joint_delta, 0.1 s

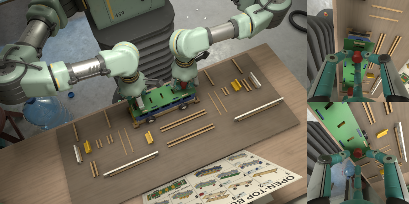R joints 105 29 -107 127 -111 89 -51, 375 -99 169, 0 0 -100, 49 -87 -1, 46, tips 0 -31 147, 27 16 147, -27 15 146. L joints 88 28 -92 125 -128 107 101, 378 84 135, 0 0 -100, 78 63 0, 21, tips 0 17 146, 17 -10 146, -16 -10 146. Torso joints 433. Base. Camera 781 -132 914, -44 9 -89, 38 92 -9

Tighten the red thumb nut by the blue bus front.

R500502499500500500498501t500500500i501500500m500501500 L499501499500499499499485t500490496i486509493m513507494 B500500500
